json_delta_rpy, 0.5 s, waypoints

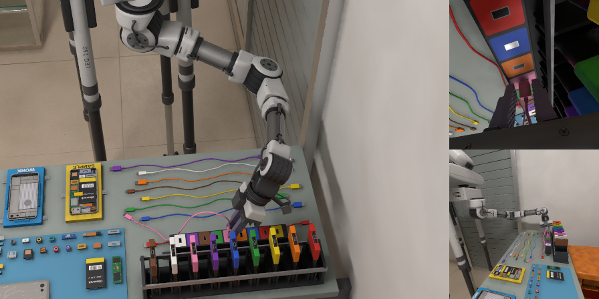R 787 88 94, 7 -50 -87, 97 -18 18, 23. Base. Camera 1721 -283 1624, -60 22 -77, 31 95 3

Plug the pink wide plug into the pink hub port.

{"arm": {"position": {"x": 1.5, "y": -7.0, "z": 5.2}, "rotation": {"roll": 23.3, "pitch": 1.2, "yaw": 3.1}}, "base": {"forward": 0.1, "left": 0.1, "turn_left": 0.0}}
